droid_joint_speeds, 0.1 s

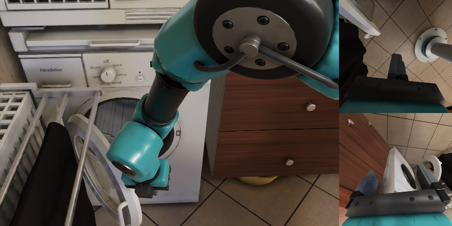R joints -18 30 126 -34 35 39, 510 -146 926, 0 0 -100, -15 99 0, 94. L joints 8 55 99 -4 24 111, 622 274 703, 3 -31 -95, -90 -42 11, 0. Camera 345 618 1309, 42 -63 -65, -83 -56 0

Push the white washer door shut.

[0.00, 0.00, 0.00, 0.00, 0.00, 0.00, 0.00, 0.07, 0.20, -0.12, 0.06, -0.22, 0.55, 1.00]
